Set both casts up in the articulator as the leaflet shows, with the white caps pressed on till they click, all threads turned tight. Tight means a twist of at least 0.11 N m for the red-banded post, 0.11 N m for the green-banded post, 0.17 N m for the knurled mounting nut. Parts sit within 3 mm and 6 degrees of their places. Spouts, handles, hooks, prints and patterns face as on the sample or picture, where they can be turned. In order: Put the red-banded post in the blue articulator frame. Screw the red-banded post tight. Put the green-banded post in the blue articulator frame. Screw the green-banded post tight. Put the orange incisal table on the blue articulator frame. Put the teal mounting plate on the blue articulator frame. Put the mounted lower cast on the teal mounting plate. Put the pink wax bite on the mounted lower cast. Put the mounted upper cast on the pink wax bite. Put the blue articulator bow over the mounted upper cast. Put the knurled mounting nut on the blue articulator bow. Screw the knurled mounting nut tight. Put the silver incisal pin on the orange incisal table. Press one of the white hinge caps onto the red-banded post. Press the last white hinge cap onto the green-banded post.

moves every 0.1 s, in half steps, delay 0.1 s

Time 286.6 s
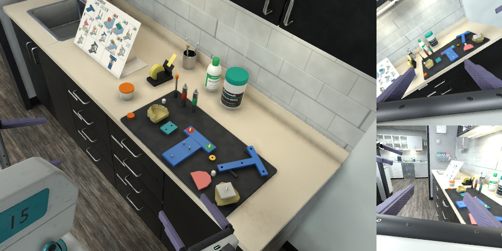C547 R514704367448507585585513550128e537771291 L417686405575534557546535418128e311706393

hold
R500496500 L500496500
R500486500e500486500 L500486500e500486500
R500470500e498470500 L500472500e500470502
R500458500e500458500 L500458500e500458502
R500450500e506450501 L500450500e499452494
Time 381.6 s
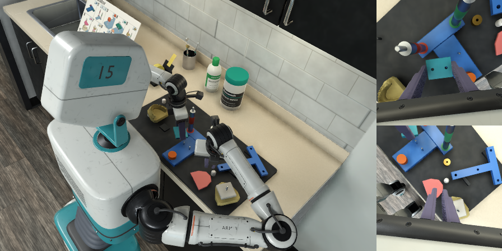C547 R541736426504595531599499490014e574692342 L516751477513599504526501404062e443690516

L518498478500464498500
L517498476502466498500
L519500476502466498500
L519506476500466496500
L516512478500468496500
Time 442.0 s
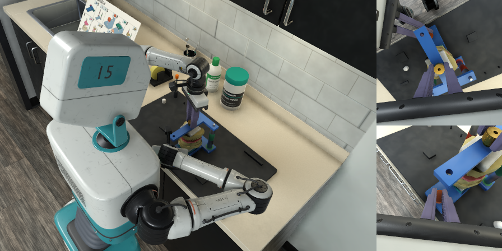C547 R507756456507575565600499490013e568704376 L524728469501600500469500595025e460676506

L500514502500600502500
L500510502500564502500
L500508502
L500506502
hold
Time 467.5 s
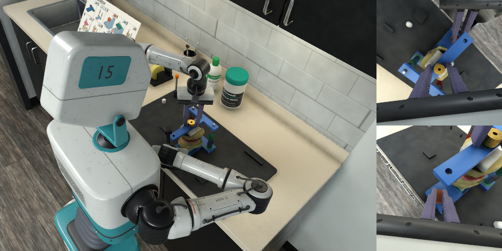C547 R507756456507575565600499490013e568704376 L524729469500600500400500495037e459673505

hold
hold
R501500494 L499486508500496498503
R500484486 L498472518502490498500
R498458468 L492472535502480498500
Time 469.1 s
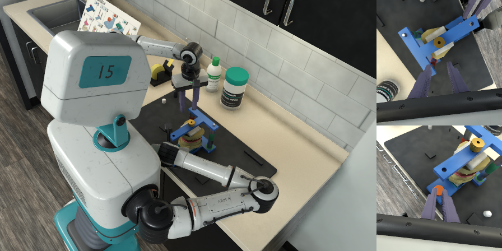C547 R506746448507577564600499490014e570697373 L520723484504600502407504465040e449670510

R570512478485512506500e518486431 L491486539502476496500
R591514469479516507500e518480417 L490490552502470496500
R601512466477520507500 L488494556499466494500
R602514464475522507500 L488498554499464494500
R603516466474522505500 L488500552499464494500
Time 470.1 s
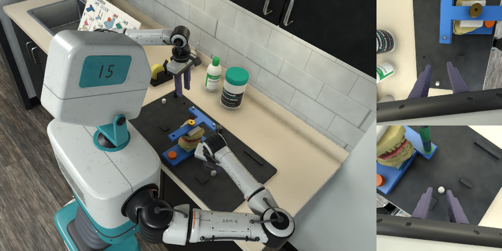C547 R548755435513594533593501462036e574694347 L515720509512599505442511419031e435671514

L491502545497464494500
L491502545497464494500
L491504545497466492500
L489504546497466492500
L491506545495466493500
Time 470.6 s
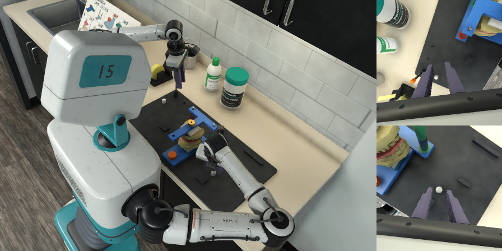C547 R549756435514594531592500462036e574694347 L512721521516598507472511405030e428673516

L491506547495464493500
L490506550497464492500
L490506550497466492500
L490506550495466493500
L490510554495466493500e488504501
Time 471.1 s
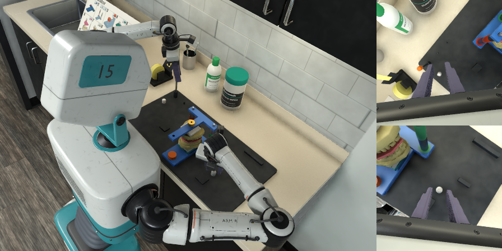C547 R548756435514594532592499462036e574694347 L510722534521597509506508400030e424676517

L492512555495466493500e490506501
L492514553495468493500e490506501
L495516543495474493500
L497516529497482494500
L500510514
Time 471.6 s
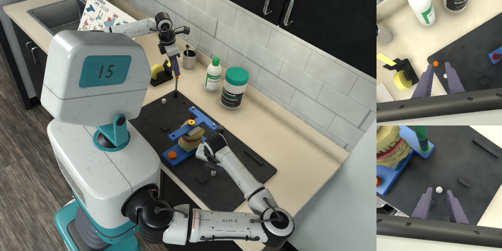C547 R549756435514594532592499462036e574694347 L507726548525596510535501406030e421677517

L500504504500498500500
hold
hold
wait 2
L500498500
L500498498
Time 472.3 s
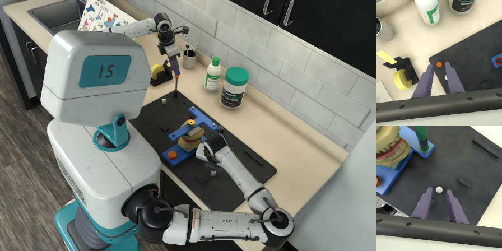C547 R548756435514594532592499462036e574694347 L507727550525596511539500408030e421678518

hold
hold
hold
L502512502
L506522503
L507530505
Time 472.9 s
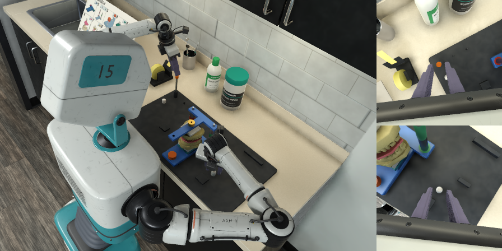C547 R548756435514594532592499462036e574694347 L507728550525596511539500408030e421678518

L509530505
L506524503
L504518502
L502510502
hold
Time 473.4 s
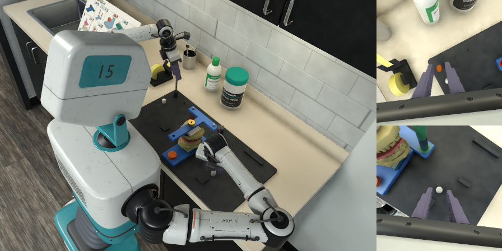C547 R549756435514594532592499462036e574694347 L509735551525596511539500408030e422681518

L500500500
L500500500500500500480
L500500500
hold
hold
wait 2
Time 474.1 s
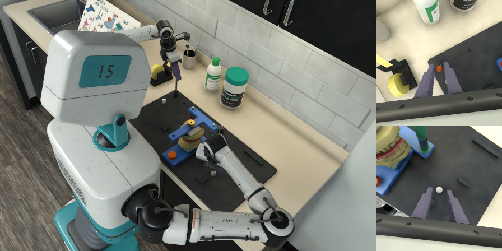C547 R549756435514594532592499462036e574694347 L509735551525596511539500408014e423681518

L500496500
L500482500500500500496
L500462500500500500505
L500446498
L501438492
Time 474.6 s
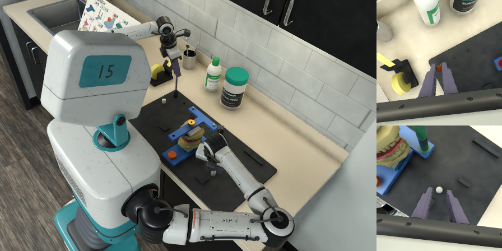C547 R549756435514594532592499462036e574694347 L509730551525596511539500408014e423680518

L500436464500502500500
L498440434500504500500
L498448414500504500500
L497456406500506500500
L496462402498506500500e491474493
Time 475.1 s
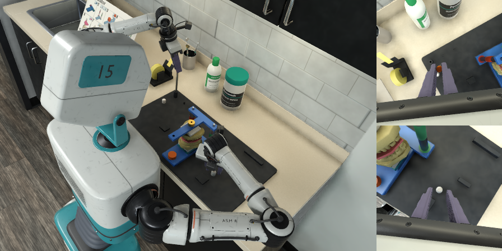C547 R548756435514594532592499462036e574694347 L509714536526596511537501407014e422674517

L498464400498506500500
L498466400498506502500
L498468400498506502500
L498472398498506500500
L498472398498506500500
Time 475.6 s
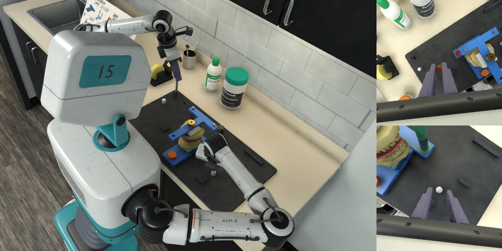C547 R549756435514594532592499462036e574694347 L509705509526596509531501405014e422667515

L498474398498506500500
L498474398500506500500
L496476398500506500500e526464481
L498478398498506500500e527460477
L498480398498506500500
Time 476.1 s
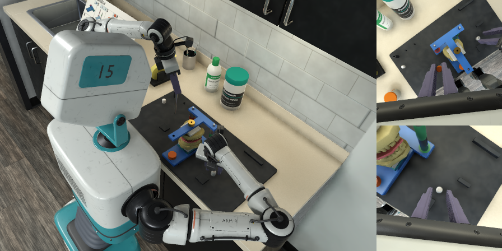C547 R549756435514594531592499462036e574694348 L508698483526596508527501404014e428659511

L498484398498506500500
L499490403
L498498418498504500500
L498510448
L499518478
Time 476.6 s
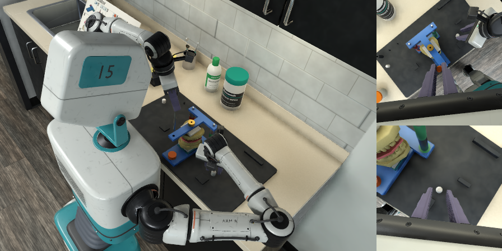C547 R549756435514594532592499462036e574694348 L508695456526596507522501402014e438650503

L500514496
hold
hold
hold
L502502502
L502506502
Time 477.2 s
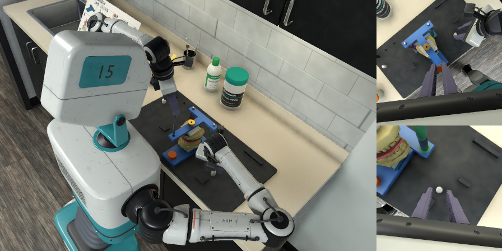C547 R549756435514594532592499462036e574694347 L508697454527596506522500402014e439650503

L500510500
L500512500
L500512500
L500510500
L500510500
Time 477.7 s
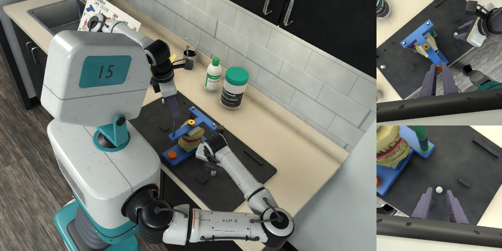C547 R549756435514594532592499462036e574694347 L508700455527596506522500402014e439651504

L500512500
L500510500
hold
L500500500
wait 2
L500518500
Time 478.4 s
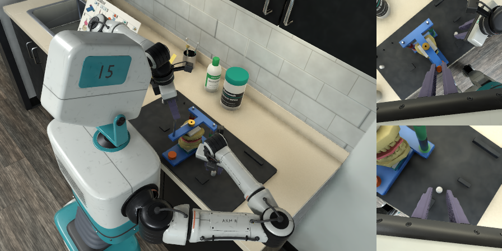C547 R549756435514594532592499462036e574694347 L508702455527596506522500402014e439652504

L500538500
L500552500
L500558502
L500560500e503518510
L500560500
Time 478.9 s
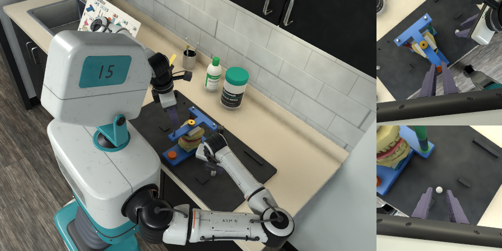C547 R548756435514594532592499462036e574694347 L508713455526596506522500402014e440656506

L500554500
L500548500
L500534500
L500522500500500500514
L500510500
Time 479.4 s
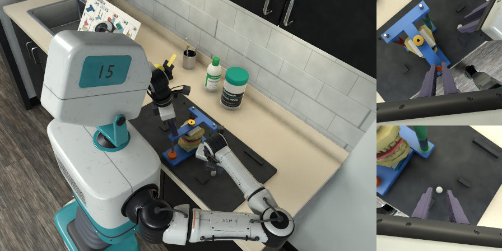C547 R549756435514594532592499462036e574694347 L508726455526596506522500402014e442661508

hold
hold
hold
hold
L498496500
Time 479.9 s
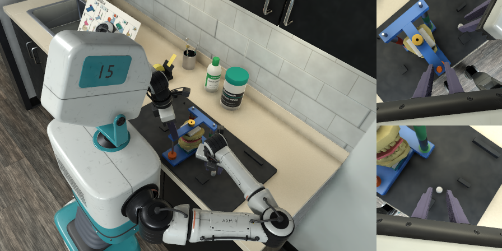C547 R549756435514594532592499462036e574694347 L508728455527596506522500402028e442661509

L494482501
L489466505
L482464534502494500500
L474472568502490500500
L474494590500488498500
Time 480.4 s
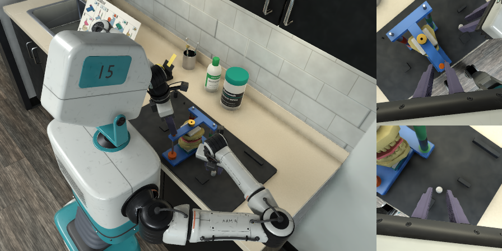C547 R549756435514594532592500462036e574694347 L505722458527596507524501403028e438660509

L477514597500488498507e420536526
L481528599502486500500e430534518
L483534597502484500500
L485538596502484500500
L485538596504484498500
